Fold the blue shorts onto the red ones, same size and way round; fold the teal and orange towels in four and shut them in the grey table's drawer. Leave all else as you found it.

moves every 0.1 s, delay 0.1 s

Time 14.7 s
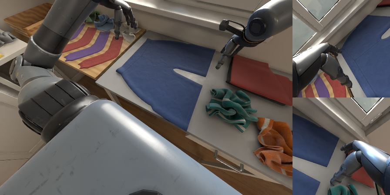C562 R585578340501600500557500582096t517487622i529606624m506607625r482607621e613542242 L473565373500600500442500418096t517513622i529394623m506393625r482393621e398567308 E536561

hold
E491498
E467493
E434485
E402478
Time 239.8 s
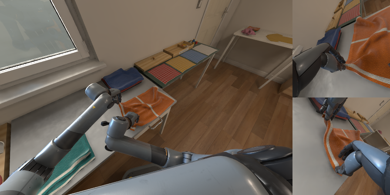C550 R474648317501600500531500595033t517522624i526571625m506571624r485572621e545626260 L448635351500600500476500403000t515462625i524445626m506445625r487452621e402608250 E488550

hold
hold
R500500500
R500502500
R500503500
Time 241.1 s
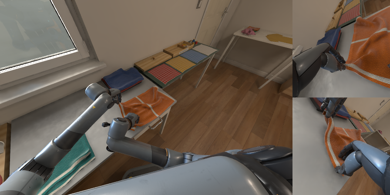C550 R474650317500600500531500595032t517522624i526571625m506571624r485572621e546626259 L448635351500600500476500403000t515462625i524445626m506445625r487452621e402608250 E488550

Rt500501500i500501500
Rm500501501
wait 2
Rt500506500i500496500m500495500r501494500
hold
Rt500506500i500496500m500495500r501494500
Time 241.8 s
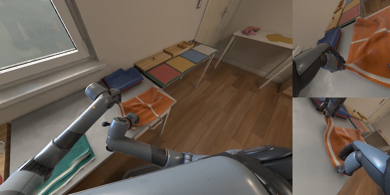C550 R474650317500600500532500595031t517523624i526571625m506570625r485570621e546626259 L448635351500600500476500403000t515462625i524445626m506445625r487452621e402608250 E488550

Rt500505500i500495500m500495500r501494500
R500503499t500505500m500495500r501494500
Rt500505500i500495500m500495500r501494499
Rt500506500i500495500m500495500r501494499
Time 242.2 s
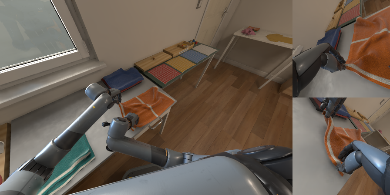C550 R474650317500600500532500595017t516530624i525565625m506563625r486561621e546626259 L448635350500600500476500403000t515462625i524445626m506445625r487452621e402608250 E488550

Rt500506500i500495500m500495500r501494500
Rt501506500i500495500m500495500
Rt501507499i500495500m500495500r500495500
Rt501507499i499495500m500495500r501494500
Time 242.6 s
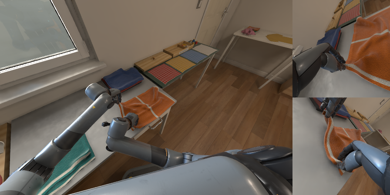C550 R474650317500600500532500595008t516535624i525560625m506558625r487555621e546626259 L448635351500600500476500403000t515462625i524445626m506445625r487452621e402608250 E488550

Rt500507500i499494500m500494500r501494500
Rt500502499i499493499m500494499r500495500
Ri500498499m500495499
Rt501514496i499492497m500495498r500498499
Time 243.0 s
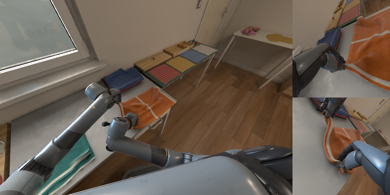C550 R474650317500600500532500595004t516536625i524557626m506555626r487550622e546626259 L448635350500600500476500403000t515462625i524445626m506445625r487452621e402608250 E488550

R500503499t502522493i499489496m500494497
Rt503528490i499485495m500493496
hold
hold
hold
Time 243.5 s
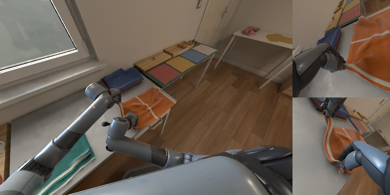C550 R474650317500600500532500595002t516537625i524556626m506554625r487548621e546626259 L448635350500600500476500403000t515462625i524445626m506445625r487452621e402608250 E488550

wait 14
Re506499508
Re513496525
Re517492536
R501504500e516488539
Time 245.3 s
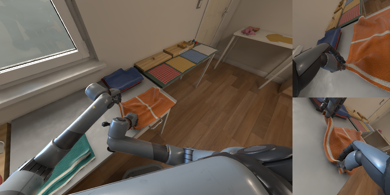C550 R474650317500600500532500595002t516537625i524556626m506554625r487548621e548625264 L448635351500600500476500403000t515462625i524445626m506445625r487452621e402608250 E488550

Re515485539
Re512483539
Re510480538
Re508477537
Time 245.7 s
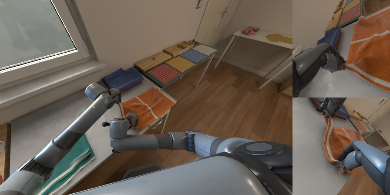C550 R474650317500600500532500595002t516537625i524556626m506554625r487548621e554619282 L448635351500600500476500403000t515462625i524445626m506445625r487452621e402608250 E488550

Re506475536
Re503473534
Re501471533
Re499468532
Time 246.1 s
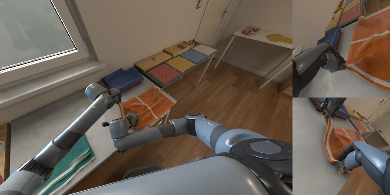C550 R474650317500600500532500595002t516537625i524556626m506554625r487548621e556608297 L448635351499600500476500403000t515462625i524445626m506445625r487452621e402608250 E488550

R501503501500500500500e496466530
Re494464527
Re491462525
Re488461523
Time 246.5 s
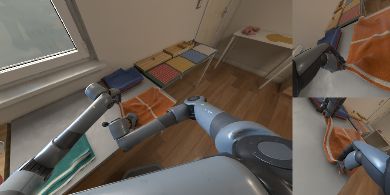C550 R474650317499600501532500595002t516537625i524556626m506554625r487548621e554593310 L448635351499600500476500403000t515462625i524445626m506445625r487452621e402608250 E488550

R503498502499499499500e493468517 L500498501
R504491503e501481509 L499493503
R506480503499498500500e508487505 L499488504500501500500
R508470504500498500500e514484506 L499483504
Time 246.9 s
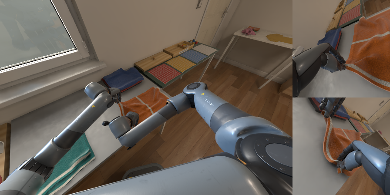C550 R475647317500600500530500595002t516537625i524556626m506554625r487548621e552580317 L448633351500600500475500403000t515462625i524445626m506445625r487452621e402608250 E488550

R509466505500497500500 L498481504500501500500
R510466506500497500500 L497480504500502500500
R511467507500497500500 L498479503
R511467508500497500500 L499479502500501500500
